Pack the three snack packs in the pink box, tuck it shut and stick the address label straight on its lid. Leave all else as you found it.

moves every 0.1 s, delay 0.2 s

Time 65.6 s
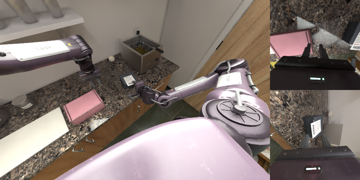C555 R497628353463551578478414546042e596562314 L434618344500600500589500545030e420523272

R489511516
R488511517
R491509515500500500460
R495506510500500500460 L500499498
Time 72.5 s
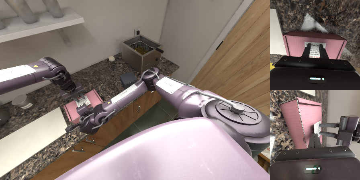C555 R417632311445549567468413538000e520579321 L405636325500600500577500564030e394534258

hold
hold
hold
hold
R502499499
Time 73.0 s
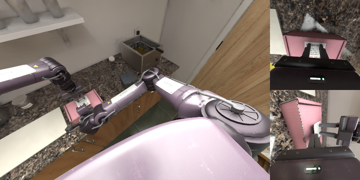C555 R417632311445549567468413538007e520579321 L405636325500600500577500564030e394534258

R504499497499500500500
R507499493498500499500
R512498487498500498500
R516499483497500498500
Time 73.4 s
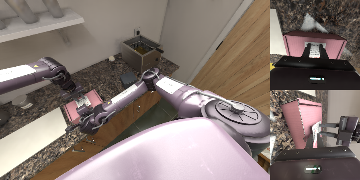C555 R418632310444550567468413538012e521580321 L405636325500600500577500564030e394534258

R515505484497500497500
R512511487497500497500
R506518493497500498500
R502523499498500498500 L502502498
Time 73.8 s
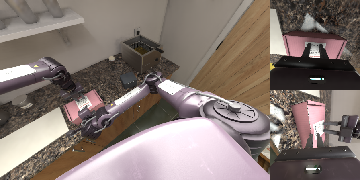C555 R423632304446555564465416542012e524585320 L405636325500600500577500564030e394534258

R499519502499500499500 L505501495
R499512502 L508501491e501496500
R500506501 L511501487e499497498
L512501485
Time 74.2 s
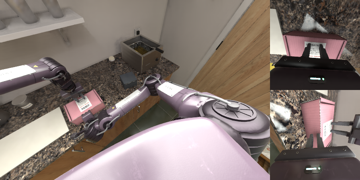C555 R425640302448558563462419544012e524586319 L405636325500600501577500564030e393534258

L512502485499500500500
R500500500 L512502485
L513501484
L513501484
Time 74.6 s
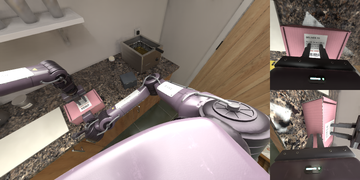C555 R424642303448558562463419545012e523586319 L410636320499600501577500564030e392532255

L513501485
L511501487
L508501491
L506501494
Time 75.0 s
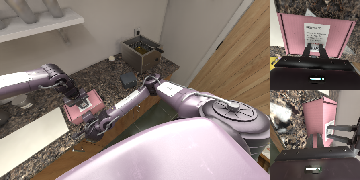C555 R424643303448558562462419545012e523586319 L415636313499600500577500564030e390531252

hold
L502501498
hold
hold
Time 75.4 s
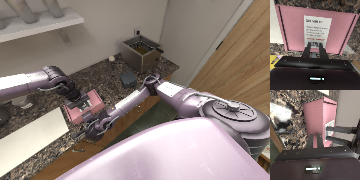C555 R424643303448558562462419545012e523586319 L417636311499600500577500564030e389531252

R507495501 L501492499
R514490504499500500500 L500482499500500500540
R522484508498500499500 L497469499500500500540
R529479513 L493460497500500500540
R529475520499500499500 L486455494500500500540e497477483
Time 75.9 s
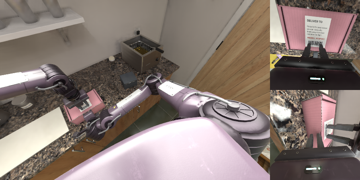C555 R426641303448559562462419545012e527586320 L418634310500600500577500564030e389530250

R525473524499500499540 L480455490500500500540
R515469526501501500540 L477458489500500500540
R505464526503501502540 L478462490500500500540
R497460526504500504540 L484471492
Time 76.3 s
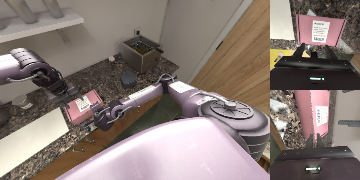C555 R438630312449561560461421547012e544588322 L411614308500600500577500564070e386521241

R494459525505500504540 L491482495e504488495
R494461525505500504540 L496492498e506490500
R495464522505500504540 L500497499e504497503
R497473516504500503540
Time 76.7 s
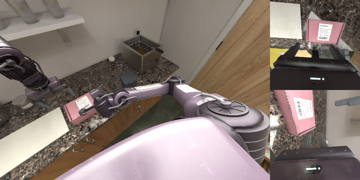C554 R438616323447557563464418544027e551591320 L404602305500600501577499564107e386515234

R498483509502500502540e496496502
R499491503501500501532e497496502
Re499498501
hold
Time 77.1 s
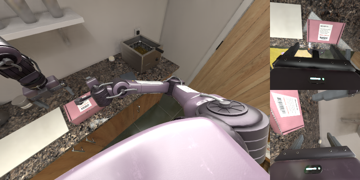C555 R436602331444550566468414539085e549592319 L403601305500600500577500564110e386514233

hold
hold
hold
hold
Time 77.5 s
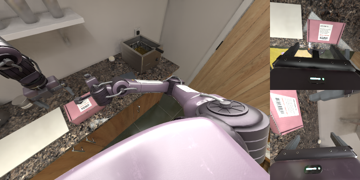C555 R436601332444550566468413538110e549591320 L403601305500600500577500564110e386514234

hold
hold
hold
hold
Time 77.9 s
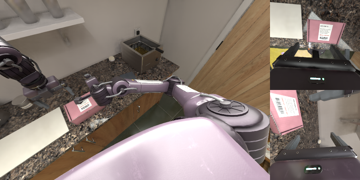C555 R436601332444550566468413538110e549591320 L403601305500600500577500564110e386514234

hold
hold
hold
hold
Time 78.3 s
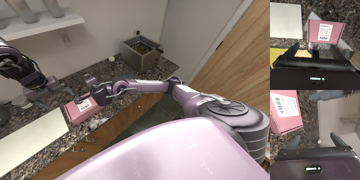C555 R436601332444550566468413538110e549591320 L403601305500600500577500564110e386514234

done
